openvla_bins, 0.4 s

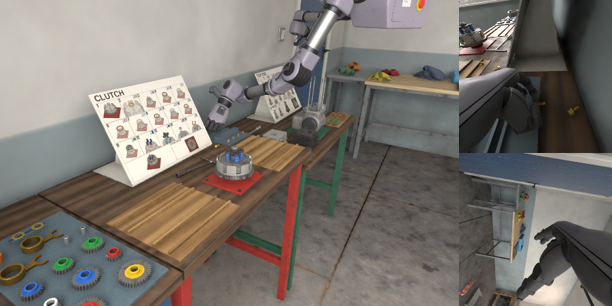R 584 -689 1974, 87 48 5, 24 -53 81, 96, tips 15 -12 123, 26 105 124, 5 106 125, -16 106 122, -40 102 103. L -105 -101 1428, -43 73 52, 18 -50 85, 1, tips 15 -34 109, 22 -55 109, 5 -44 64, -12 -42 57, -27 -39 52. Base. Camera 492, 2 -92 -40

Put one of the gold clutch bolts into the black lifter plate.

128 128 128 128 128 128 255 128 128 128 128 128 128 128 128 128 128 128 128 128 128 128 128 118 124 128 128 128 1 128 128 128 128 128 128 128 127 128 128 127 127 128 127 127 128 128 128
